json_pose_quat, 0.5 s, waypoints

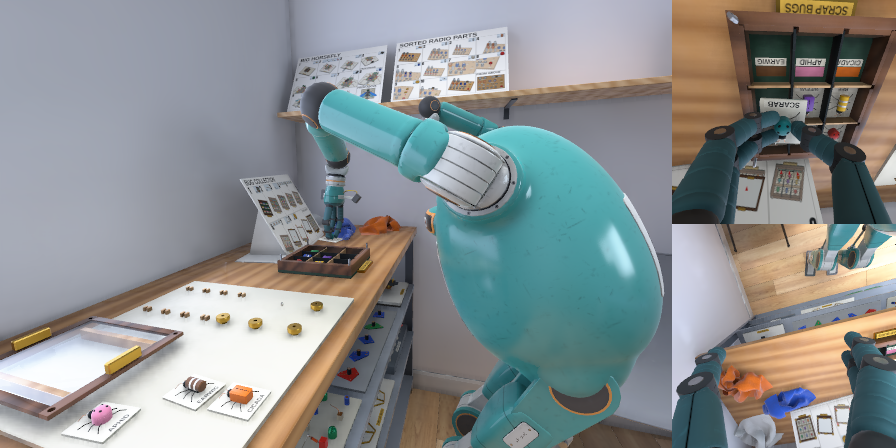R 291 -358 246, 0 0 -100, 0 100 0, 126, tips 0 -75 146, 12 74 147, -12 74 147. L 499 -35 90, 9 10 -99, -16 98 8, 11, tips 0 15 145, 12 -13 146, -12 -13 146. Base. Camera -43 822 299, 51 -84 -17, -86 -52 -3
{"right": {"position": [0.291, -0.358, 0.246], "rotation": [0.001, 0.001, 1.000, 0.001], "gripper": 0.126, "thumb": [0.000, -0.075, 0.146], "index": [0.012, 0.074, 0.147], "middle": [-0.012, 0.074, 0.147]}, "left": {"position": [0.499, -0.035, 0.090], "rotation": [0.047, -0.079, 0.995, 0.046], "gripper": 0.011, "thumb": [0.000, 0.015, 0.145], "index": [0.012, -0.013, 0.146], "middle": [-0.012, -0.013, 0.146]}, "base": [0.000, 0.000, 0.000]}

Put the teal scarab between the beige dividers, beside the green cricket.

{"right": {"position": [0.291, -0.358, 0.245], "rotation": [0.000, 0.001, 1.000, 0.001]}, "left": {"position": [0.504, -0.047, 0.066], "rotation": [0.050, -0.104, 0.992, 0.048], "gripper": 0.000, "thumb": [0.000, 0.011, 0.144], "index": [0.012, -0.010, 0.145], "middle": [-0.012, -0.010, 0.144]}}
